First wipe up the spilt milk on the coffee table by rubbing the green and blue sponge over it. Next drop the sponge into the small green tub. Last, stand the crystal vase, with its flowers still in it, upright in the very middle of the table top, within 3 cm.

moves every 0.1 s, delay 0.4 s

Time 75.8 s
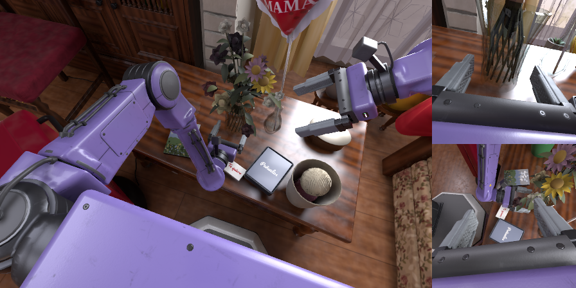C562 R546593319427567514511491599094e629552239 L518665356537514592593500463094e471580325

hold
hold
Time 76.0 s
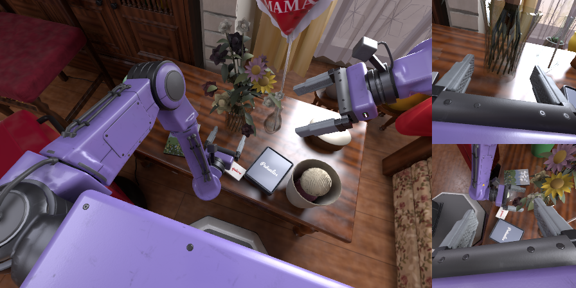C562 R546593319427567514511491599094e629552239 L515664347537514592593501463094e474579324

hold
hold
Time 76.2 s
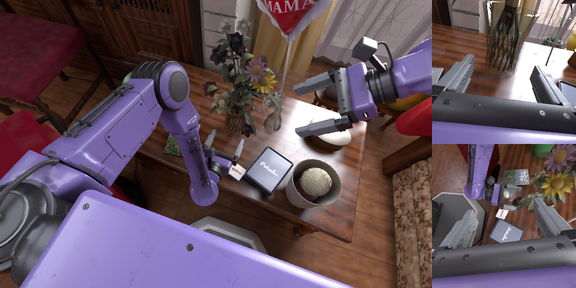C562 R546593319427567514511491599094e629552239 L513663343536514592593501463094e476579323

hold
hold
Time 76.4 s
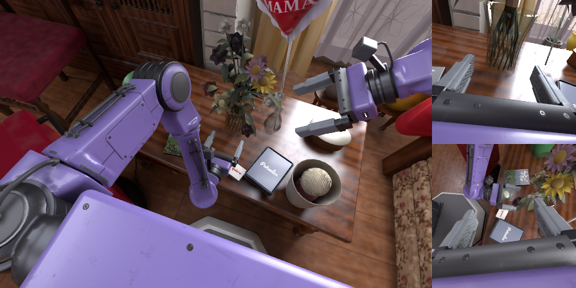C562 R546593319427567514511491599094e629552239 L513662342536514592593501463094e476579323

hold
hold
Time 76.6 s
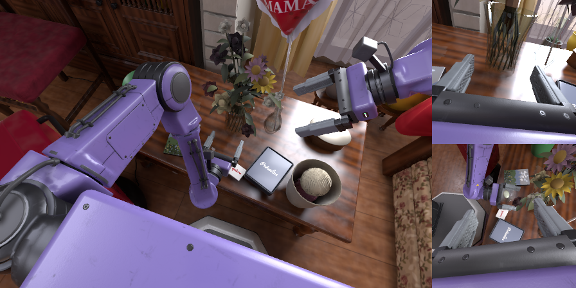C562 R546593319427567514511491599094e629552239 L513662342536514592593501463094e477579323

hold
hold
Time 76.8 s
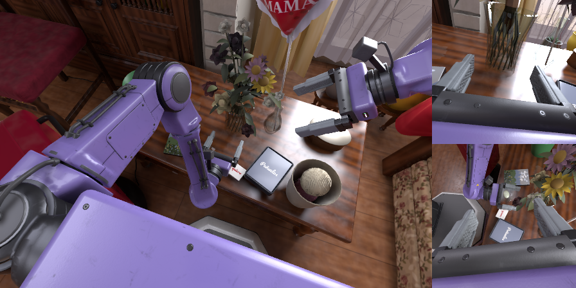C562 R546593319427567514511491599094e629552239 L513662342536514592593501463094e477579323

hold
hold
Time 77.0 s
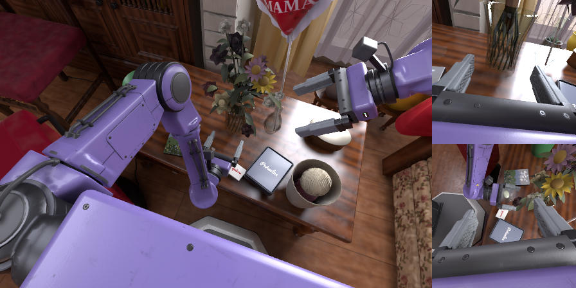C562 R546593319427567514511491599094e629552239 L513662342536514592593501463094e477579323

hold
hold
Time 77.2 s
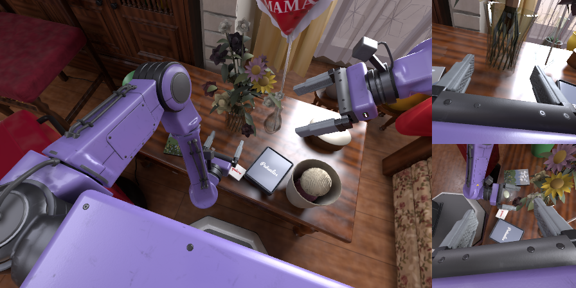C562 R546593319427567514511491599094e629552239 L513662342536514592593501463094e477579323

hold
hold
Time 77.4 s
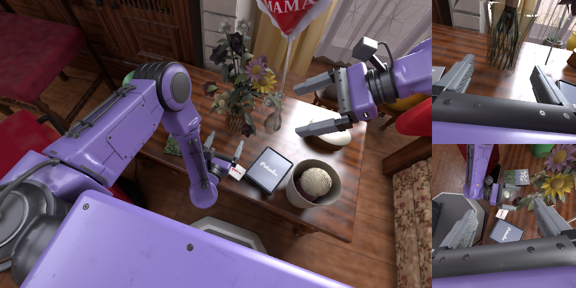C562 R546593319427567514511491599094e629552239 L513662342536514592593501463094e477579323

hold
hold
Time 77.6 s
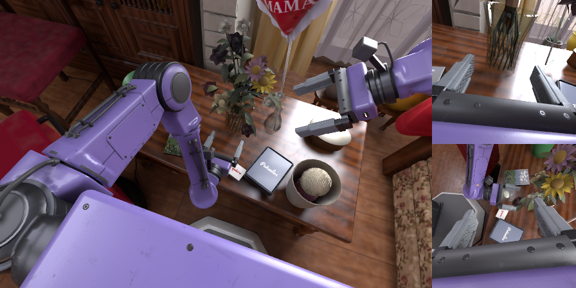C562 R546593319427567514511491599094e629552239 L513662342536514592593501463094e477579323

hold
hold
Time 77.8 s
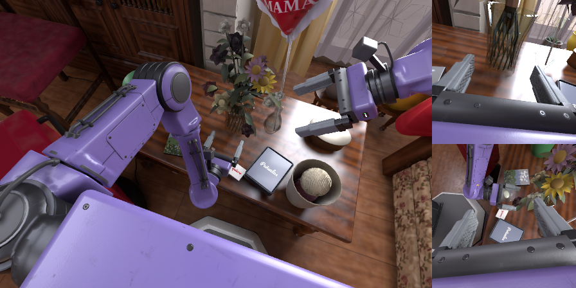C562 R546593319427567514511491599094e629552239 L513662342536514592593501463094e477579323

done
